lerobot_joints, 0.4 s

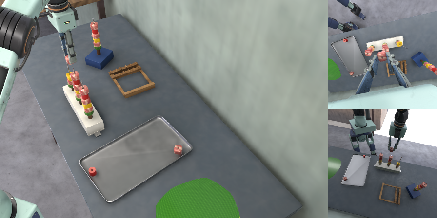R joints 16 39 39 71 -24 79 58, 598 66 309, -2 0 -100, 59 81 -1, 28. Torso joints 377. Base. Camera -187 -550 1042, 65 22 -73, 33 -95 1
{"j1.pos": 16.0, "j2.pos": 39.0, "j3.pos": 38.7, "j4.pos": 71.3, "j5.pos": -23.6, "j6.pos": 78.5, "j7.pos": 57.5, "grip.pos": 20, "t1.pos": 376.8, "forward.pos": 0.0, "left.pos": 0.0, "turn_left.pos": 0.0}

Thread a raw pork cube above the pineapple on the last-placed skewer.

{"j1.pos": 2.5, "j2.pos": 53.4, "j3.pos": 34.4, "j4.pos": 45.9, "j5.pos": -27.0, "j6.pos": 86.7, "j7.pos": 60.8, "grip.pos": 17, "t1.pos": 376.9, "forward.pos": 0.1, "left.pos": 0.2, "turn_left.pos": 0.0}
